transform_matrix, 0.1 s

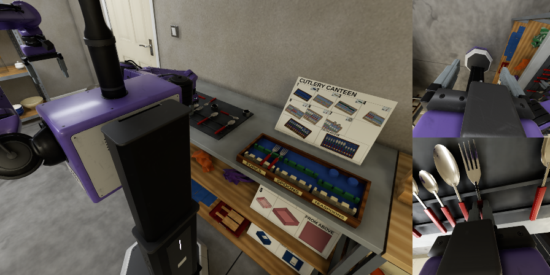R 297 -514 884, 0 0 -100, -100 -2 0, 11. L 523 39 1182, 0 0 -100, 0 -100 0, 94. Base. Camera -465 210 1486, 52 -60 -60, -74 -67 3
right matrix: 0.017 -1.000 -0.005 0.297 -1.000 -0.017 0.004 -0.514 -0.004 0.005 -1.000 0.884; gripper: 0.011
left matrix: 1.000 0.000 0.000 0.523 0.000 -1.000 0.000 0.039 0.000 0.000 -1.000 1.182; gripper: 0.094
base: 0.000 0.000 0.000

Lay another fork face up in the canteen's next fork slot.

right matrix: 0.017 -1.000 -0.004 0.297 -1.000 -0.017 0.004 -0.514 -0.004 0.004 -1.000 0.891; gripper: 0.000
